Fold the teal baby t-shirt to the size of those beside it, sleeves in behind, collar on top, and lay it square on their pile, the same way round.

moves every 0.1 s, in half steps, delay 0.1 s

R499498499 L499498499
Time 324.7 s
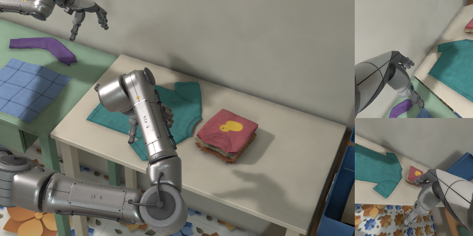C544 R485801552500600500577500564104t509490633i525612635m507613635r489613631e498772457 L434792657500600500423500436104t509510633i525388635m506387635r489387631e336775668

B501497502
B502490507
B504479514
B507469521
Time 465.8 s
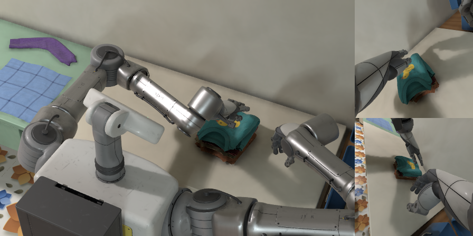C544 R584814539500600501467499594037t514524634i525577635m506578635r489578632e612750430 L547825577502600502443503418040t530396601i529345604m505334610r481343605e453780598

L507486522
L505488521
L504490520
L504490517
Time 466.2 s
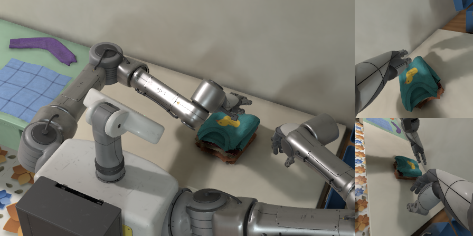C544 R584814539500600501467499594037t514524634i525577635m506578635r489578632e612750430 L549823581502600502443503418040t530396601i529345604m505334610r481343605e452779598

L502492513
hold
L499498501
hold
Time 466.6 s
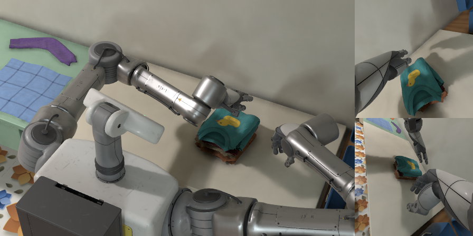C544 R584814539500600501467499594037t514524634i525577635m506578635r489578632e612750430 L549822583502600503443503418040t530396601i529345604m505334610r481343605e452778599

hold
L492494500500504500500
L483490501500506500500
L476486502501508499500
L473484505501508499500
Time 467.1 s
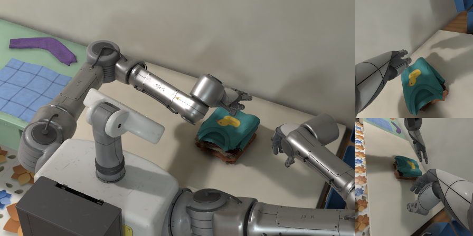C544 R584814539500600501467499594037t514524634i525577635m506578635r489578632e612750430 L546821583503600503439504421040t530396601i529345604m505334610r481343605e449778600

L469482507500510500500
L466480507499512501500
L463480507500512500500
L461480507500514500500e454484509
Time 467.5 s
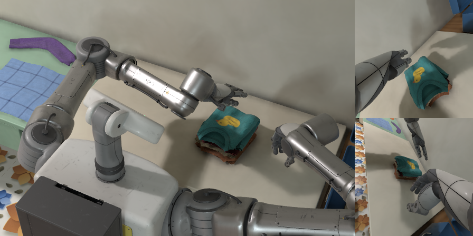C544 R584814539500600501467499594037t514524634i525577635m506578635r489578632e612750430 L541817585503600503434504425040t530396601i529345604m505334610r481343605e441776602

L458480507499514499500
L454480509500516500500
L451482509500516500500
L451482509499516501500
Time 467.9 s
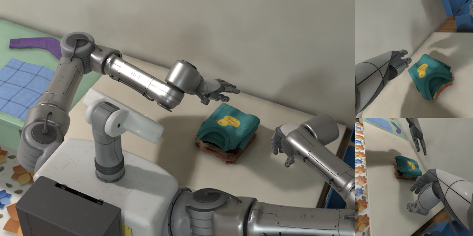C544 R584814539500600501467499594037t514524634i525577635m506578635r489578632e612750430 L532814586503600503426504433040t530396601i529345604m505334610r481343605e429773604

L451484509499516501500
L449486511499518501500
L448488509499520501500
L448486509499520501500
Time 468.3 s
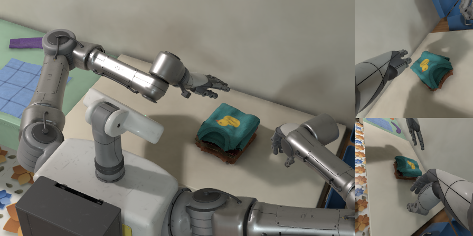C544 R584814539500600501467499594037t514524634i525577635m506578635r489578632e612750430 L520811589502600502416503445040t530396601i529345604m505334610r481343605e415772604

L449488511499518501500
L451488509499518501500
L449490508499518501500
L449490508499518501500e441484487
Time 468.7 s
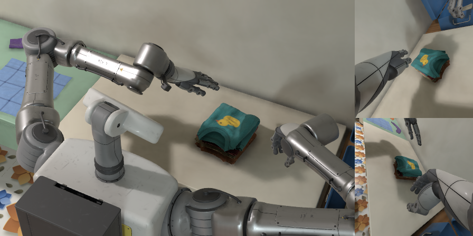C544 R584814539500600501467499594037t514524634i525577635m506578635r489578632e612750430 L510809591502600501410502457040t530396601i529345604m505334610r481343605e402770603

L452492508499516501500e441484487
L455492507499514501500
L458494507499514501500
L459496506499514501500
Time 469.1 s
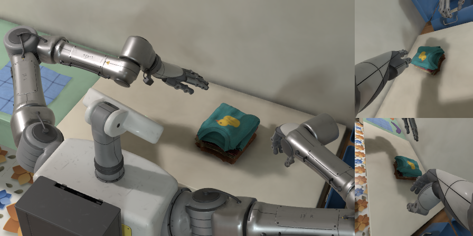C544 R584814539500600501467499594037t514524634i525577635m506578635r489578632e612750430 L501808592501600500406501467040t530396601i529345604m505334610r481343605e390767600

L465496506499512501500
L469498504500510500500
L473498503500510500500
L476498502500508500500
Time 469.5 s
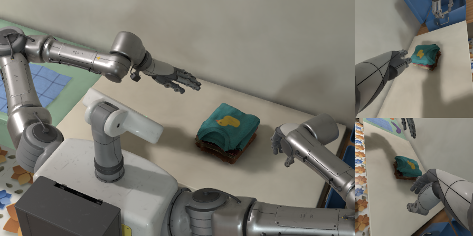C544 R584814539500600501467499594037t514524634i525577635m506578635r489578632e612750430 L495807593501600500403501475040t530396601i529345604m505334610r481343605e383766597

hold
L494498500
hold
hold
Lt499502502i500502502
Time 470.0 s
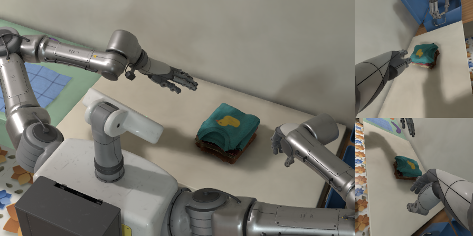C544 R584814539500600501467499594037t514524634i525577635m506578635r489578632e612750430 L494807594501600500403501476040t530396601i529345604m505334610r481343605e381765596

Lt495522520i499511512m500507507r500502503
Lt487558534i498522520m501524518r503513512
Lt482593531i497530523m502537521r505520517
Lt484592513i498529518m502539516r506534520
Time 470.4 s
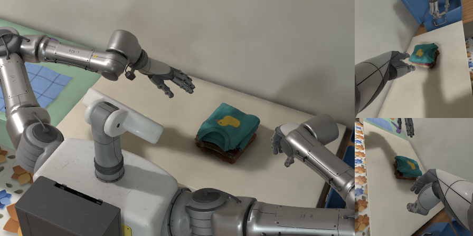C544 R584814539500600501467499594037t514524634i525577635m506578635r489578632e612750430 L494807594501600500403501476070t519448634i526366624m506358628r484355616e381765596

Li498520510m501526508r504523512
Lt496529495i499512505m500516503r502518508
Lr501511504
hold
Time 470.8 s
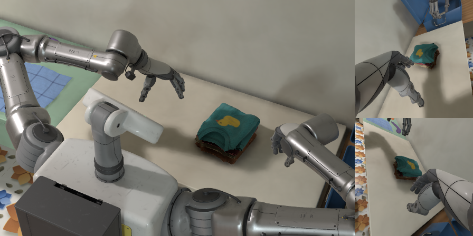C544 R584814539500600501467499594037t514524634i525577635m506578635r489578632e612750430 L494807594501600500403501476104t509509633i525387635m507387635r488385631e381765596

R497496497t499496500i500504500m500504500r500504500
R497494497t499492500i500508500m500507500r500507500 L494498497t500501500
R497492494t498490500i500510500m500510500r500510500 L491496495
R495490493t498489500i500511500m500511500r500511500 L488494495
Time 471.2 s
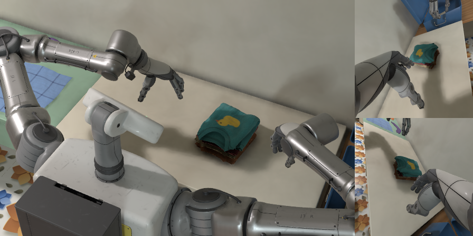C544 R584813538500600501467499594054t513516634i525586635m506586635r488587632e612750429 L494807593501600500403501476104t509510633i525387635m507387635r488387632e380765596

R495488493t498489500i500511500m500511500r500511500 L488492495
R495488493t498489500i500511500m500511500r500511500 L487492493
R494488492t498489500i500511500m500511500r500511500 L487492493
R494486492t498489500i500511500m500511500r500511499 L486492492
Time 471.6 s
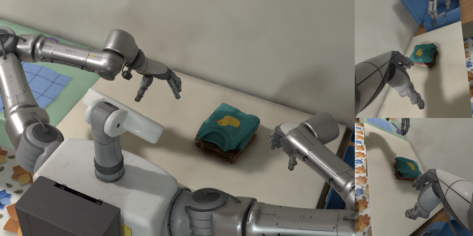C544 R583811537500600501467499594078t511504634i525599635m507598635r488599632e611749428 L492806592501600500403501476104t509510633i525387635m507387635r488387632e378764595

R494484492t498489500i500510500m500511500r500511499 L486490492
R494482492t498490499m500511500r500509500 L484490491
R495484490i499504500r500507500 L484492491
R494484489i500504499 L484492491
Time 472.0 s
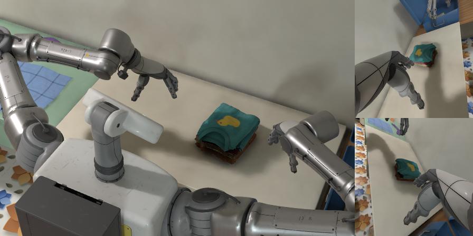C544 R582808535500600501467499594104t509491633i525610635m507612635r488612631e610748426 L488804591501600500403501476104t509510633i525387635m507387635r488387632e375762593

R493484490 L486490492499500501500
R494484492t500499500 L486490492
R497486492i500501500 L486492492
R495486490 L486492492
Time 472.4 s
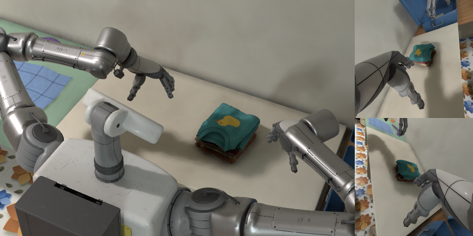C544 R581805534500600501467499594104t509490633i525613634m507613635r488613631e609747424 L486802589500600499403500476104t509510633i525387635m507387635r488387632e373761592

R494486492 L487492493
R495488493 L488494495
R497490494 L490494493
R496492496 L491496495
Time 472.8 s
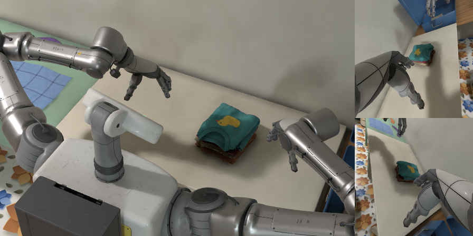C544 R581803533500600501467499594104t509490633i525613635m507613635r488613631e608746423 L484801588500600499403500476104t509510633i525387635m507387635r488387632e371760590

R496494496 L493496496
hold
hold
hold
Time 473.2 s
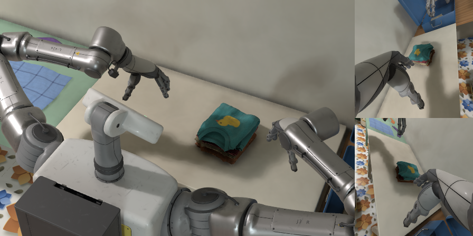C544 R580802532500600501467499594104t509490633i525613635m507613635r488613631e608746423 L483801588500600499403500476104t509510633i525387635m507387635r488387632e370759590

hold
hold
hold
hold
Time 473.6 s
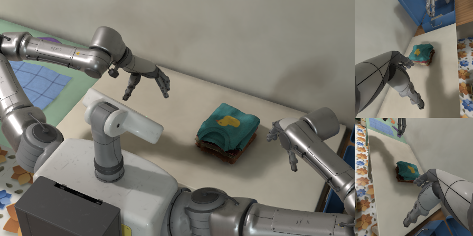C544 R580802532500600501467499594104t509490633i525613635m507613635r488613631e608746423 L483801588500600499403500476104t509510633i525387635m507387635r488387632e370759590

hold
hold
hold
hold
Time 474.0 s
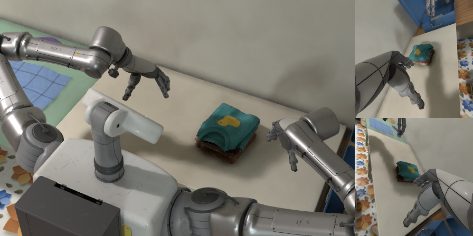C544 R580802532500600501467499594104t509490633i525613635m507613635r488613631e608746423 L483801588500600499403500476104t509510633i525387635m507387635r488387632e370759590

done
